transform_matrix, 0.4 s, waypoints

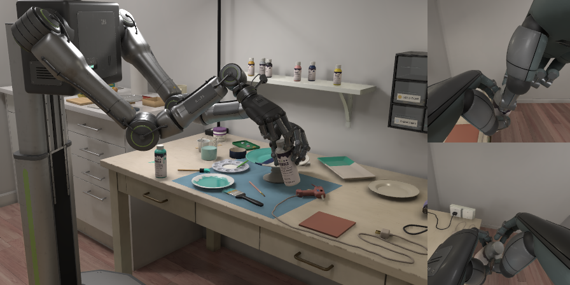R 795 -118 306, 31 13 -94, 70 -70 13, 44, tips 18 25 148, 29 87 150, 8 87 149, -12 49 78, -26 47 71. L 818 -110 253, 9 -67 -74, -94 19 -29, 40, tips 20 -23 149, 30 -79 149, 7 -81 150, -12 -51 66, -26 -50 60. Camera 946 -1460 682, -25 93 -27, 97 26 0
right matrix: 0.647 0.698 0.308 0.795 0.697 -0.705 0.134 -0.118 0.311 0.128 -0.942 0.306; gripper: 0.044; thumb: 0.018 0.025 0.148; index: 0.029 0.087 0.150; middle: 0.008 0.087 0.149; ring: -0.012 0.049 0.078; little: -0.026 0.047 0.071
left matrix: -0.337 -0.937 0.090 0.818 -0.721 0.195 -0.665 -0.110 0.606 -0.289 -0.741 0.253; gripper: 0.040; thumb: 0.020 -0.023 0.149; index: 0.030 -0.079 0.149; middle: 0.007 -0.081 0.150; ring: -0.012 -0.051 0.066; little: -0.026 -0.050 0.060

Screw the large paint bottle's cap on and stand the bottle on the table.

right matrix: -0.051 0.949 0.311 0.794 0.991 0.011 0.130 -0.118 0.120 0.315 -0.941 0.306; thumb: 0.018 0.024 0.148; index: 0.029 0.088 0.150; middle: 0.007 0.087 0.149; ring: -0.012 0.048 0.079; little: -0.025 0.046 0.071
left matrix: -0.337 -0.937 0.091 0.818 -0.722 0.195 -0.664 -0.110 0.605 -0.289 -0.742 0.253; gripper: 0.025; thumb: 0.023 -0.072 0.131; index: 0.026 -0.056 0.141; middle: 0.006 -0.057 0.140; ring: -0.012 -0.052 0.066; little: -0.025 -0.049 0.061
